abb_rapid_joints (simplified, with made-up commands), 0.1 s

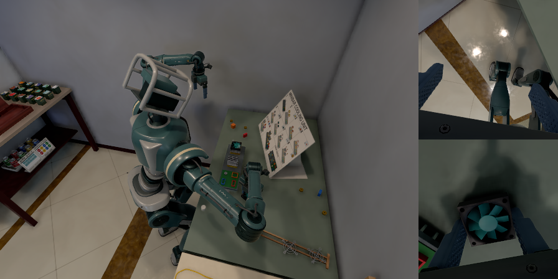R joints 81 81 -99 130 -103 78 39, 314 -318 21, -1 0 -100, 20 -98 0, 56. L joints 136 61 -113 110 -64 100 -133, 385 288 280, 0 0 -100, 0 -100 0, 110. Torso joints 297. Base. Camera -154 -761 1011, 35 63 -69, 86 -51 -2
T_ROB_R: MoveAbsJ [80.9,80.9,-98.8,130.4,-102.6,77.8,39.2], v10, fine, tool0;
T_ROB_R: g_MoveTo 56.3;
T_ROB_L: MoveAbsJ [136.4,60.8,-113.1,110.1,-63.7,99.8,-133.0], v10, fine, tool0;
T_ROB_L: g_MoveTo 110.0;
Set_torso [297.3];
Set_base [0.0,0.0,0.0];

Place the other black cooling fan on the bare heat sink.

T_ROB_R: MoveAbsJ [84.2,81.5,-95.2,132.0,-97.8,82.9,38.8], v150, fine, tool0;
T_ROB_R: g_MoveTo 46.3;
Set_base [0.1,0.2,0.0];
